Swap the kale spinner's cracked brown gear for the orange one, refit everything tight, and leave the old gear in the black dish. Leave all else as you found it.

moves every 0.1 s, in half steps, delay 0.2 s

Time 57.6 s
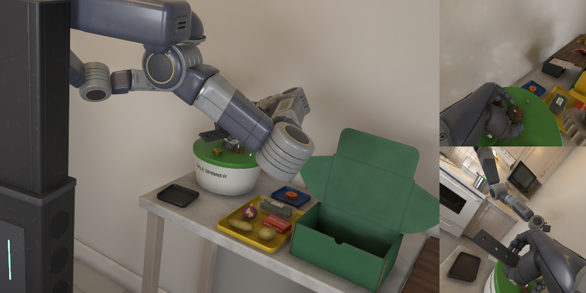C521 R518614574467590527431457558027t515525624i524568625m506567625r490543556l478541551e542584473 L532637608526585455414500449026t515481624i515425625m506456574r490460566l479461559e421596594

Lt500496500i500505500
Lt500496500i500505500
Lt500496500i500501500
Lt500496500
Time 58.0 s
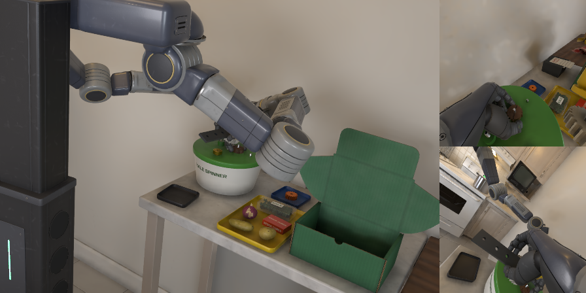C521 R518614574467590527431457558027t515525624i524568625m506567625r490543556l478541551e542584473 L532638608527585455414500449019t515477624i515429626m506457574r490460566l479461559e421596594

Lt500498499i500505499
Lt500493498i501512497m500500498r500500498l500500499
L496496498t501488497i502516496m500500497r500500497l501500497
L496484498t501487497i502516496m500500497r500500497
L496466498m500500497r500500497l501499497
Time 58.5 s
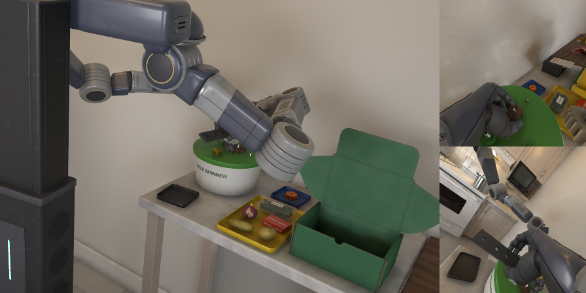C521 R518614574467590527431457558027t515525624i524568625m506567625r490543556l478541551e542584473 L532638608526585455414500449017t515475624i515430625m506456573r490460565l478461559e421596594

L490446494m500500497r500500497
L479436487500498500500m500500497r500500497l500500498
L453458468500490500500m500500497r500500497l500500498
L430488451500484500500e426546505
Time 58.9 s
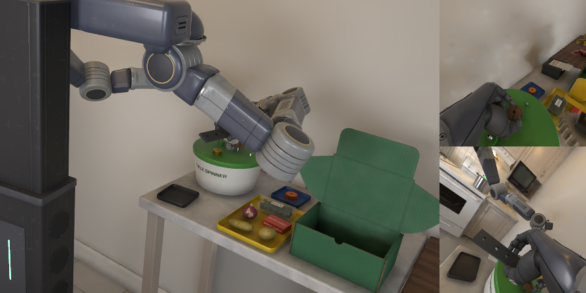C521 R518614574467590527431457558027t515525624i524568625m506567625r490543556l478541551e542584473 L531630607527585455414500449016t515475624i515431625m506456569r490460561l479460555e418595597

L417504438500480500500t502487497m500500497r500499497l500499498e416558490
L411508434498480500500e421564475
L411510432498480500500m500500497l500499498
L411510434500478502500
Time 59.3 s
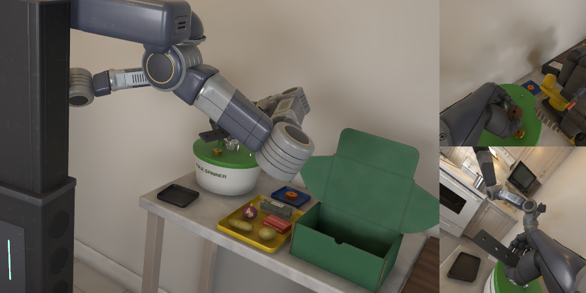C521 R518614574467590527431457558027t515525624i524568625m506567625r490543556l478541551e542584473 L516627597532585459421501438016t515475624i515431625m506456566r490460558l479459553e400607595

L413518436500478502500m500499498r500499499
L417532438500478500500
L430556449500482500500
L448580462500490502500t501487497r499499499e449544380
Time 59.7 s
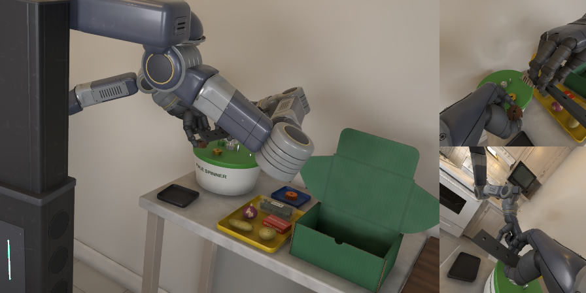C521 R518614574467590527431457558027t515525624i524568625m506567625r490543556l478541551e542584473 L497630584539585465433501426016t515475624i515431625m506456563r490459557l478459551e386622578

L471596479500496502500e465528392
L490600492
L500586498
L500564500500500500500
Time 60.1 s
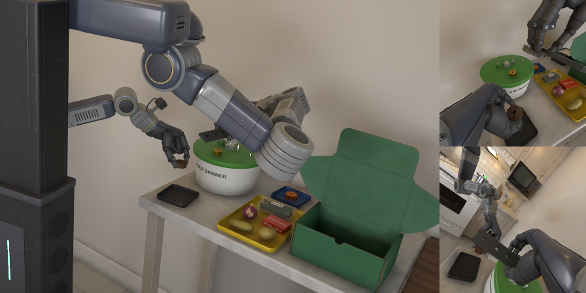C521 R518614574467590527431457558027t515525624i524568625m506567625r490543556l478541551e542584473 L489648577541585468439500421017t515475624i515431625m506455563r490458556l478458551e377629553

L498536500
hold
hold
L496498500
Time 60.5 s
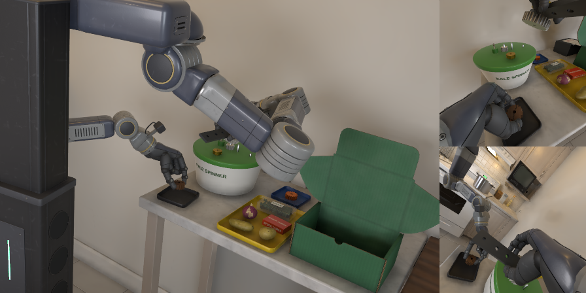C521 R518614574467590527431457558027t515525624i524568625m506567625r490543556l478541551e542584473 L489660577541585468439500421017t515475624i515431625m506455563r490458556l478458551e378630548

hold
hold
L498508500
L498518500
L496522498
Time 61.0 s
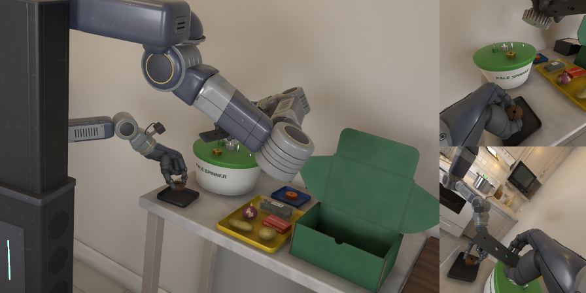C521 R518614574467590527431457558027t515525624i524568625m506567625r490543556l478541551e542584473 L489660577541585468439500421017t515475624i515431625m506455563r490458556l478458551e378630548

L496522498
L498520498
L498518500
L496510500
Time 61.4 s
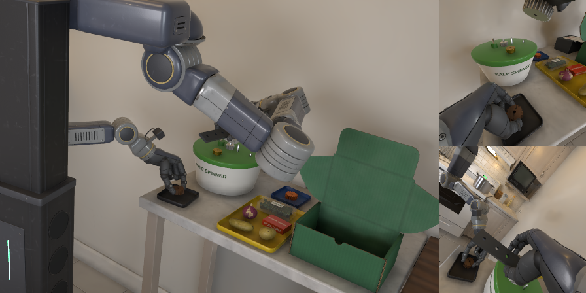C521 R518614574467590527431457558027t515525624i524568625m506567625r490543556l478541551e542584473 L489665577541585468439500421017t515475624i515431625m506455563r490458556l478458551e378630545

hold
L498500498
hold
hold
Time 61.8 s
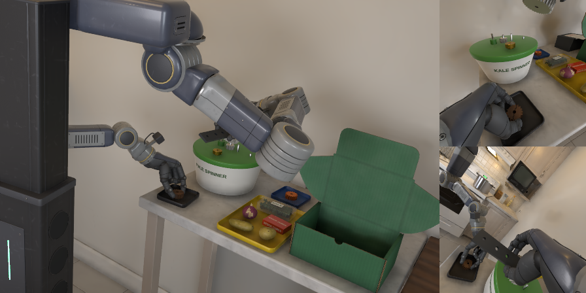C521 R518614574467590527431457558027t515525624i524568625m506567625r490543556l478541551e542584473 L489667577541585468439500421017t515475624i515431625m506455563r490458556l478458551e378630545

L496498500t500489497i501513497r500499500
L496496500t500495499i501505499
L498494498t500501500i500499500r500501500
L498492498t500501500i500498500r500501500
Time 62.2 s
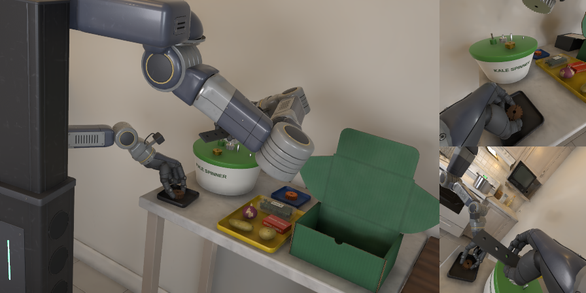C521 R518614574467590527431457558027t515525624i524568625m506567625r490543556l478541551e542584473 L489667577541585468439500421017t515475624i515431625m506455563r490457556l478458551e378630545

L496476498t500503500i500497500
L494458500t500504500i500496500
L490448500500494502500t500508500i500492500m500501504r500500503l500501501
L484446499500488504500m500502507r500501504l501502505
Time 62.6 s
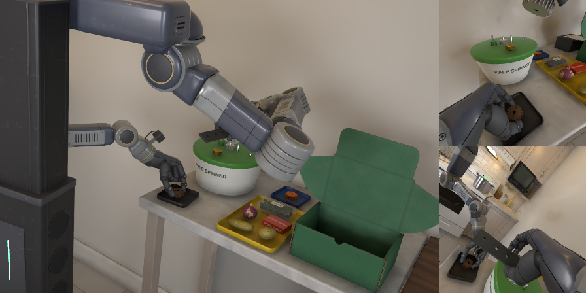C521 R518614574467590527431457558027t515525624i524568625m506567625r490543556l478541551e542584473 L489663577541585468439500421021t515478624i515428625m506455563r490458556l478458551e378630546

L480458499502480506500t500505500m500502507r500501507l500501504
L480470497502472508500m500500506
L480476499502468508500m500499505r500500504l500500502
L478478501502468508500
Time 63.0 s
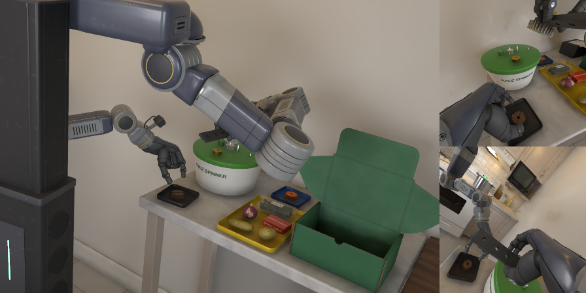C521 R518614574467590527431457558027t515525624i524568625m506567625r490543556l478541551e542584473 L486654578542587474449498414031t515485624i515421625m506458570r490460562l478460555e378630545

L476480501502466510500r500500502
L474480499502466510500l500500502
L476480499502468508500
L478482499502470508500
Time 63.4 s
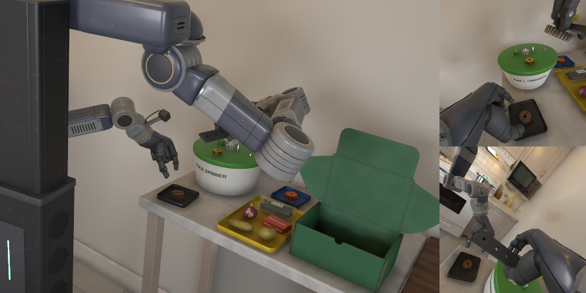C521 R518614574467590527431457558027t515525624i524568625m506567625r490543556l478541551e542584473 L481649578541590485472497404032t515486624i515421625m506456574r490459565l478460557e379630552

L482484499502476508500l501500501
L486488499502482506500
hold
L496498500l500501501
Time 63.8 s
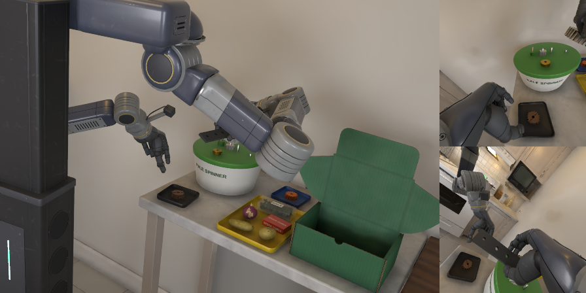C521 R518614574467590527431457558027t515525624i524568625m506567625r490543556l478541551e542584473 L477645579538593495493497400032t515486624i515421625m506456574r490459566l478460559e384628560

hold
hold
hold
B500494493
B500483480
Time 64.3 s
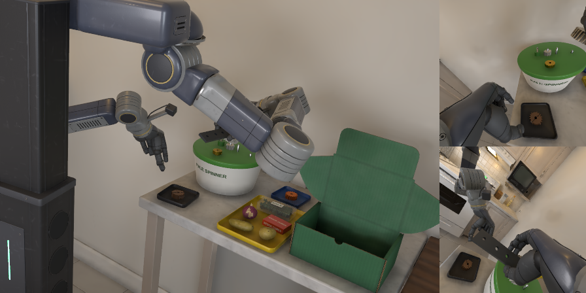C521 R518614574467590527431457558027t515525624i524568625m506567625r490543556l478541551e542584473 L477645579537593496495498400032t515486624i515421625m506456574r490460566l478461560e384628561

B499471467
B498462455
B497454446
B497448439
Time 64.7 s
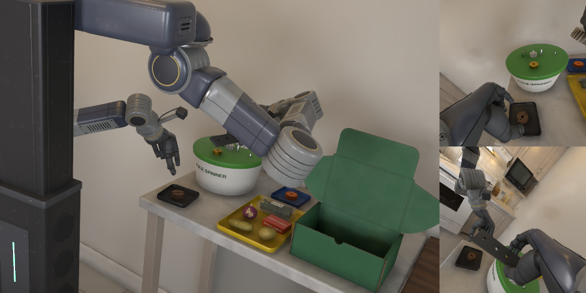C521 R534614562470590530436457564027t515525624i524568625m506567625r490543556l478541551e549584458 L493645570537593492486497401032t515486624i515421625m506456574r490460566l478461560e400628560

R498498496502500500500 B496445437
R496498498 B496446437
B496449439
B497454445
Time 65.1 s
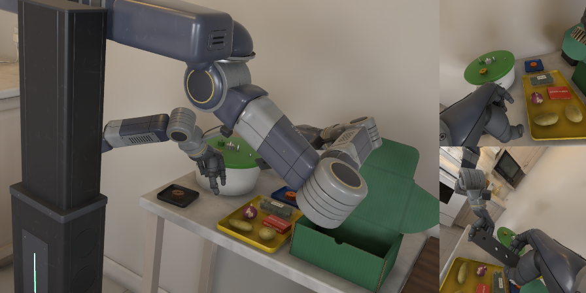C521 R565614528476590536450456575027t515525624i524568625m506567625r490543556l478541551e558585424 L526645544534593486467497406032t515486624i515421625m506456574r490460566l478461560e431628553

B498462455
B499472466
B499483479
hold
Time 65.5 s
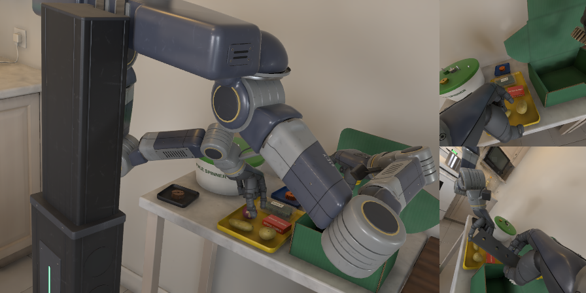C521 R582614500481590540461456581027t515525624i524568625m506567625r490543556l478541551e561585398 L546645521532593481454498411032t515486624i515421625m506456574r490460566l478461560e453628543

hold
hold
hold
R502500494500500500500
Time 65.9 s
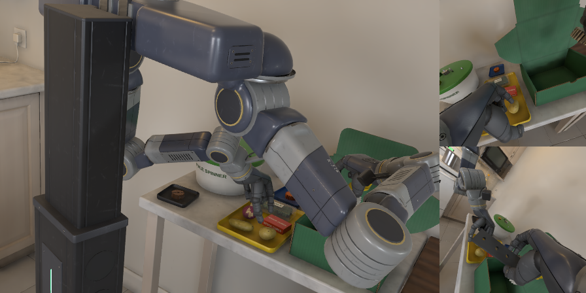C521 R582614499482590539462457582027t515525624i524568625m506567625r490543556l478541551e561585396 L546645520532593480453497412032t515486624i515421625m506456574r490460566l478461560e455628542

R502498494
hold
hold
hold
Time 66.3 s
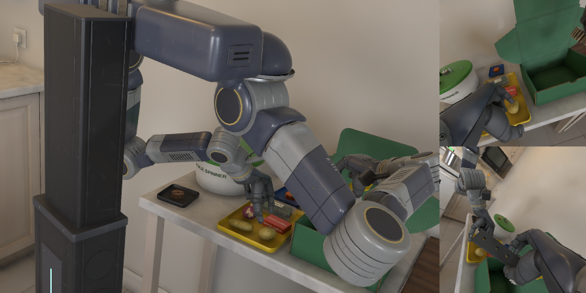C521 R583614498482590539462457582027t515525624i524568625m506567625r490543556l478541551e561584396 L547645519531593481453498412032t515486624i515421625m506456574r490460566l478461560e456628543

hold
hold
hold
hold
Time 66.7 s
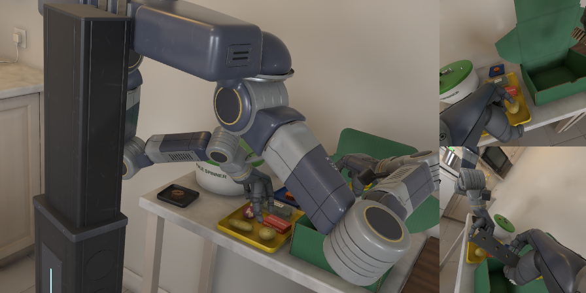C521 R583614498482590539462457582027t515525624i524568625m506567625r490543556l478541551e561584396 L547645520532593480453498412032t515486624i515421625m506456574r490460566l478461560e455628543

hold
L503498520500498500500
L512498543500496500500
L523500565502492502500
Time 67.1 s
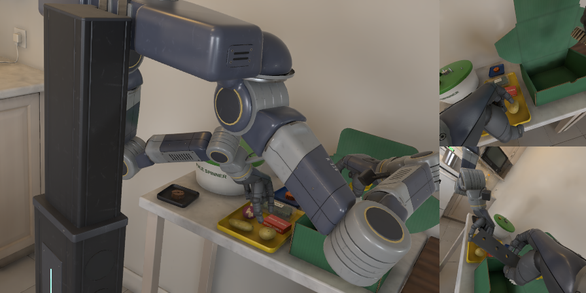C521 R583614498482590539462457582027t515525624i524568625m506567625r490543556l478541551e561584396 L548645521532593481453498412032t515486624i515421625m506456574r490460566l478461560e455628543

L530500583502490502500
L532498593502490502500
L532498595502490502500e522484539
L532500593502490502500e524482541
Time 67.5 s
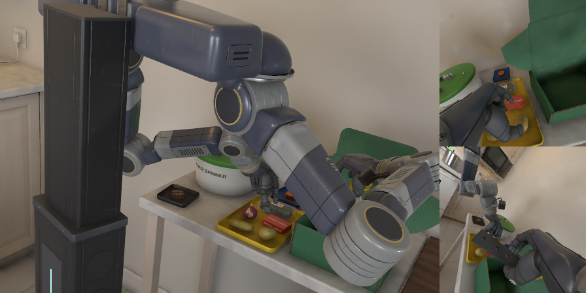C521 R583614498482590539462457582027t515525624i524568625m506567625r490543556l478541551e561584396 L554645538531594484459498409032t515486624i515421625m506456574r490460566l478461560e458627548

L532504593502488500500e522482537
L530508587502490500500
L528510583502490502500
L529514581502490502500
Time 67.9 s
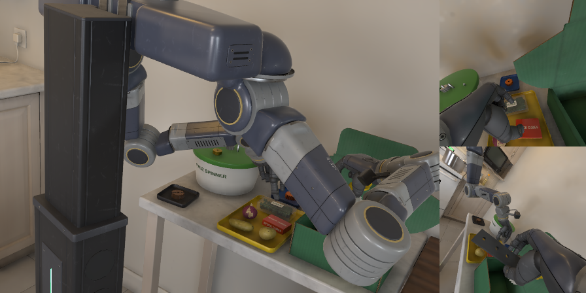C521 R583614498482590539462457582027t515525624i524568625m506567625r490543556l478541551e561584396 L562646559531594487466498406032t515486624i515421625m506456574r490460566l478461560e463623556

L529516579502490500500
L527518579502490500500
L527518579502490502500e529474529
L527518579502492502500e531470529
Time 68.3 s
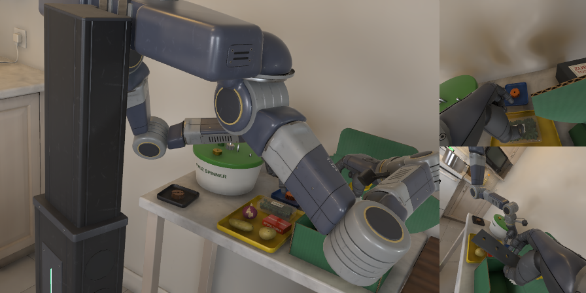C521 R583614498482590539462457582027t515525624i524568625m506567625r490543556l478541551e561584396 L569650577530595491474499404032t515486624i515421625m506456574r490460566l478461560e469619561

L527518575502492500500e531472523
L519514561502492500500
L512510545502494500500
L505504522
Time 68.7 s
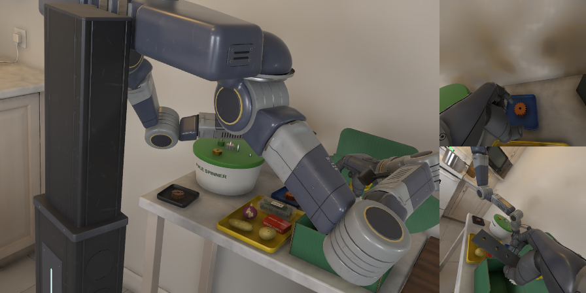C521 R583614498482590539462457582027t515525624i524568625m506567625r490543556l478541551e561584396 L575655593529595493480499402032t515486624i515421625m506456574r490460566l478461560e475613567

hold
hold
hold
hold
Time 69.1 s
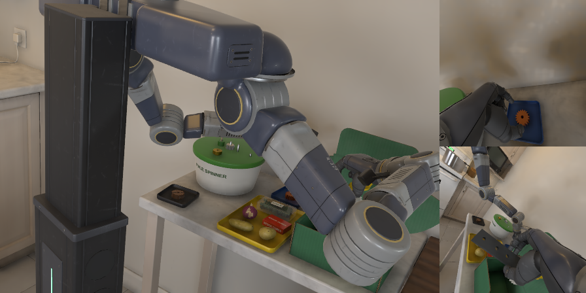C521 R583614498482590539462457582027t515525624i524568625m506567625r490543556l478541551e561584396 L576655596529595494481500402032t515486624i515421625m506456574r490460566l478461560e477612567

L502518498
L504534496
L504540496
L504538496t500496500i500504500
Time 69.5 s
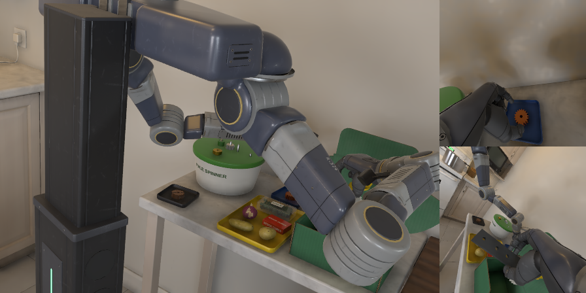C521 R583614498482590539462457582027t515525624i524568625m506567625r490543556l478541551e561584396 L577659596529595494481500402032t515486624i515421625m506456574r490460566l478461560e477612566

L502534498t500495500i500505500
L500526500t500495500i500505500
L498514500t500496500i500505500
Lt500496500i500505500
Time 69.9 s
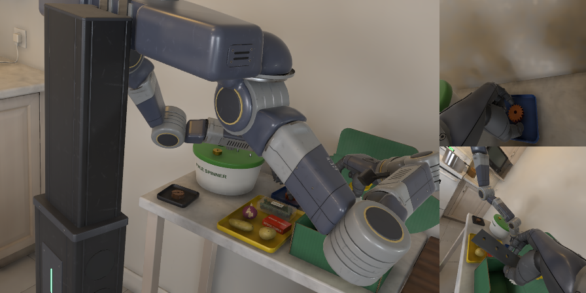C521 R583614498482590539462457582027t515525624i524568625m506567625r490543556l478541551e561584396 L578667595529595494481500402026t515481624i515425625m506456574r490460566l478461560e479612564

Li500505500
Lt500496500i500505500
Lt500496500i500505500
Lt499500500i500501500
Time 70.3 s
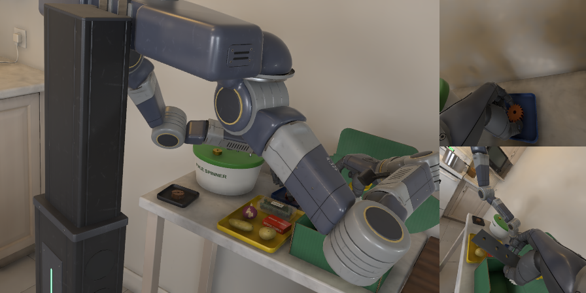C521 R583614498482590539462457582027t515525624i524568625m506567625r490543556l478541551e561584396 L578667595529595494481500402020t515478624i515430626m506456574r490460566l478461560e479612564

Lt500495499i501506498l501500499
Lt500489498i501511497m500500497r500500497l501500497
Lt501485497i502514496
Lt501488497i501511497m500500497r500500497l501500497
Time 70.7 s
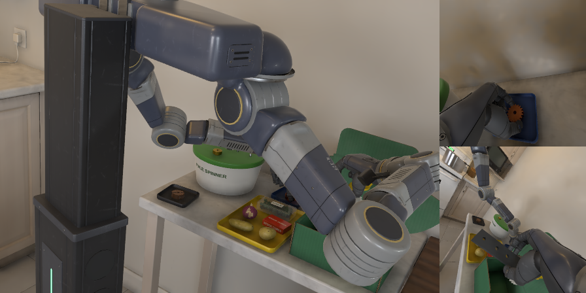C521 R583614498482590539462457582027t515525624i524568625m506567625r490543556l478541551e561584396 L578667595529595494481500402018t515478624i515433625m506456573r490460565l479461559e479612564

L496488500t500494499i500505499m500500497r500500497l501499497
L498470500t500495499m500500497
L504446496i501505499m500500497r500500497l500500498
L511422486m500500497r500499498l500499498e515482515
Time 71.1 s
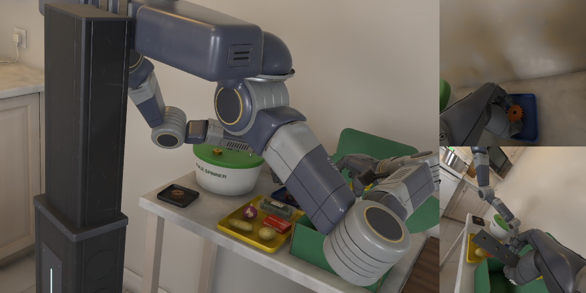C521 R583614498482590539462457582027t515525624i524568625m506567625r490543556l478541551e561584396 L578665595529595494481500402018t515477624i515432625m506456569r490460561l479460555e479612565

L521408473e529472515
L532406463
L538408456m500499499r500499499l500499499
L540408454
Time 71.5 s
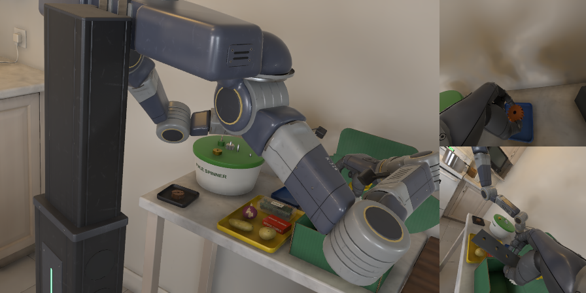C521 R583614498482590539462457582027t515525624i524568625m506567625r490543556l478541551e561584396 L583646590530595495481500402018t515477624i515432625m506456566r490459559l479459553e484607567

L536418461
L525438471
L513462483
L502484494
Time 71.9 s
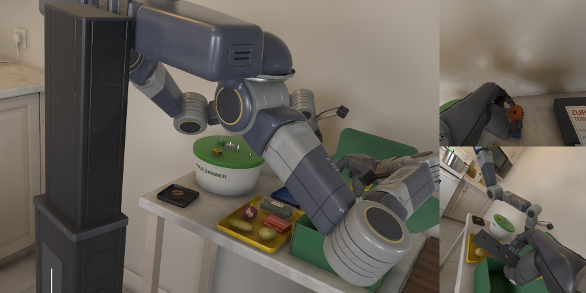C521 R583614498482590539462457582027t515525624i524568625m506567625r490543556l478541551e561584396 L591629581529595495481500402019t515477624i515432625m506455565r490458558l479459552e494600566

hold
hold
Rt499517495i498494499m501491496
hold
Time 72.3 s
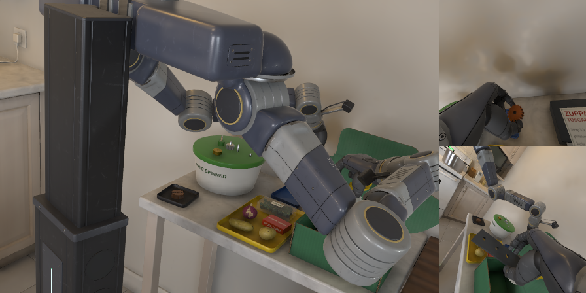C521 R583614498482590539462457582027t515525624i524568625m506567625r490543556l478541551e561584396 L592627581529595494481500402019t515477624i515432625m506455565r490458558l479459552e495599565

hold
hold
hold
Rt502516496 B500501501
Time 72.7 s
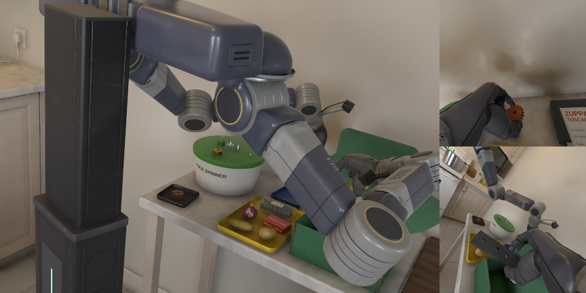C521 R583614498482590539462457582027t514526624i523568625m508568625r490543556l478541551e561584396 L592627581529595494481500402019t515477624i515432625m506455565r490458558l479459552e495599565

B500507508
B500519522
B500532538
B499543551
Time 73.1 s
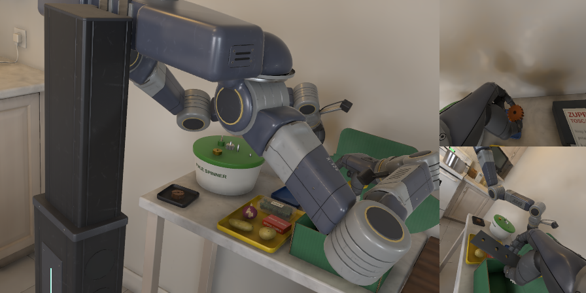C521 R581614503480590539460456580027t515526624i523568625m508568625r490543556l478541551e561584401 L587627586529596496484501401019t515477624i515432625m506455565r490458558l479459552e490599569

B498552561
B497557567
B497559569
B497557568
